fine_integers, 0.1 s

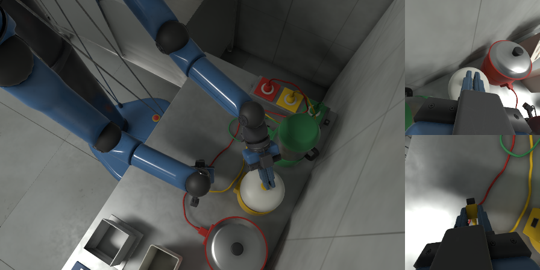R 494 -209 53, -11 41 -91, 97 25 -1, 24. L 719 -239 248, 46 -61 -65, -80 -60 0, 7. Base. Camera 609 -449 1174, -12 31 -94, 96 28 -4
49381,-20878,5337,-16926,-21924,-3659,2448,71877,-23919,24797,22785,-11466,10590,652,0,0,0

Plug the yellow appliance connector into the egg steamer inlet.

49742,-19831,5426,-19640,-19920,-4314,951,71859,-23906,24823,22783,-11465,10594,826,-16,4,4
